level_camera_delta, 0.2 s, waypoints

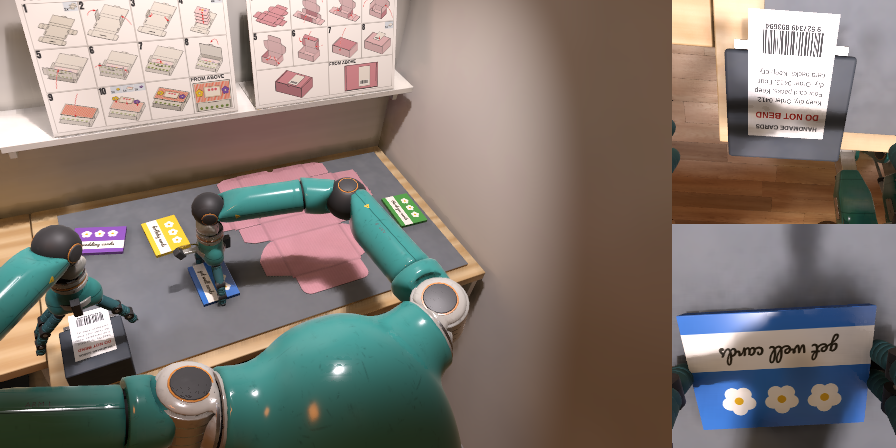R -180 1000 808, -1 100 1, -48 -1 88, 121, tips 0 -72 145, 12 66 147, -12 66 147. L -367 880 558, 0 100 -1, 89 0 46, 126, tips 0 82 142, 12 -81 142, -12 -81 142. Base. Camera 1024, 9 69 72, 99 -13 0

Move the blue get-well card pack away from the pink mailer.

R500503501500500500484t500516504i500489502m500488502 L500500501t500500500i500500500m500500500 B500500500
